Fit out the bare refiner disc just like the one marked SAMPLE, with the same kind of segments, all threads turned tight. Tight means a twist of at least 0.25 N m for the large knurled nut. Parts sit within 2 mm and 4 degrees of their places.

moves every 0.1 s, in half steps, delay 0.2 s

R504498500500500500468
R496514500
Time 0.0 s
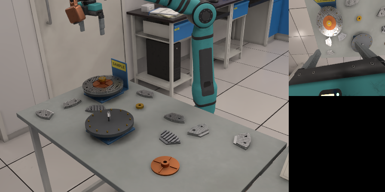C527 R437596600500600500582500443110

R482540499498502502500
R466572499496504504500
R456594498494506506500
R450606496492508508500
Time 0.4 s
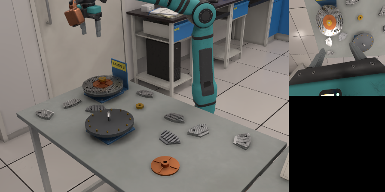C527 R433605599499600498581500442078

R448610496490508508500
R448610494490508510500
R448610496490508510500
R448610496490510510500
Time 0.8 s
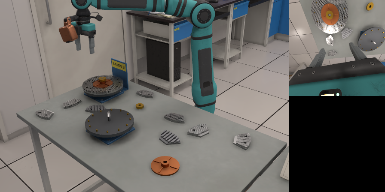C527 R424623599495600493579500438078

R448610496490510510500
R448608496490510510500
R448608496490510510500
R448610496490510510500
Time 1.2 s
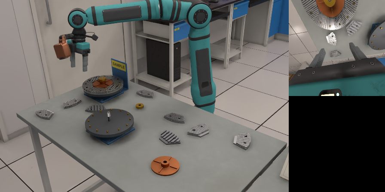C527 R414644598489599488575500433078

R448610496492508510500
R456600496494506510500
R468586499496504506500
R482556499
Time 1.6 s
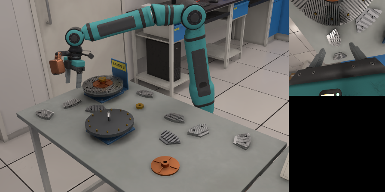C527 R403666597482597483571500429078

R494528500
hold
hold
hold
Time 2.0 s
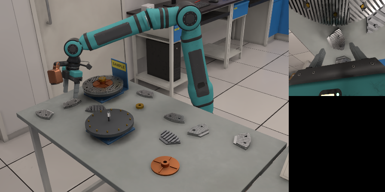C527 R402672597482597482570500429078

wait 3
R504494502
hold
hold
R504496500
hold
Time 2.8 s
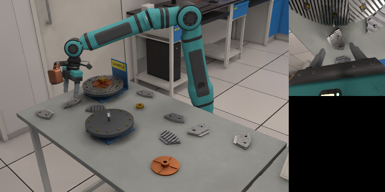C527 R402672597482597482570500429078

hold
R498518496
R492540492
R492554492
R496548494
R500534498
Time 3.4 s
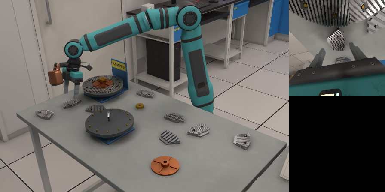C527 R401676596482597482570500429078

R502522500
hold
R502500500
R502498500
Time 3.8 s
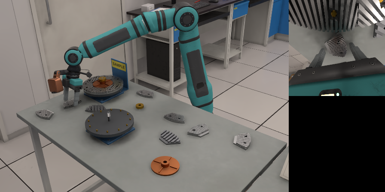C527 R401683596482597482570500429078

R502498500500500500473
hold
hold
hold
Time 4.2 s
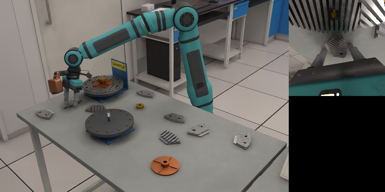C527 R401683596482597482570500429062

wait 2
R504464498500504502500
R506436492500508502500
R513416481500522502500
R521426469498534500500
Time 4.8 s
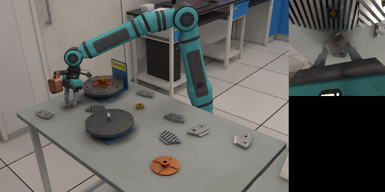C527 R401677595481597483568501426062

R524444461498542500500
R526460457500544500500
R526474457500544500500
R528480455500544500500
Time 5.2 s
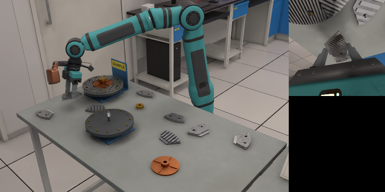C527 R404668589478597487550500413062

R528484457500544502500
R528488457500544500500
R528492455500544500500
R528492453498544500500
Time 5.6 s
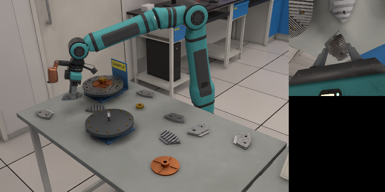C527 R409666581475597495523501403062

R530492455500544502500
R530490455500544500500
R530490455500544500500
R528490455498544500500
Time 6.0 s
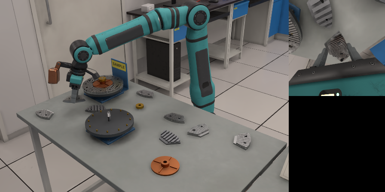C527 R413666572474597502495500400062

R530492455500544500500
R530492455500544500500
R530490453500546500500
R530490455500546500500
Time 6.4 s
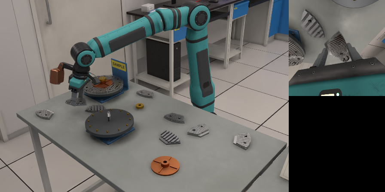C527 R418665564476597509467500405062

R532490453500544500500
R530492455500544500500
R530490455500544500500
R530490453498544500500
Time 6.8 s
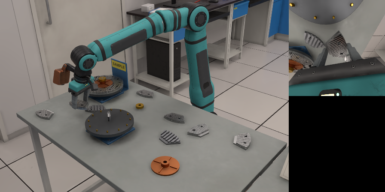C527 R424664554480597516439500421062

R532490453500544500500
R532492453500544500500
R532492455500544500500
R532492453500544500500
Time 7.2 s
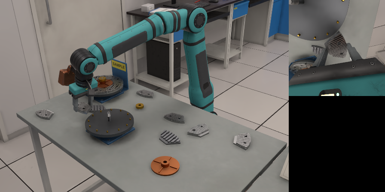C527 R428663547484597520421500438062

R534494447500544500500
R536496441500542500500
R536506441498534500500
R534514447498522500500
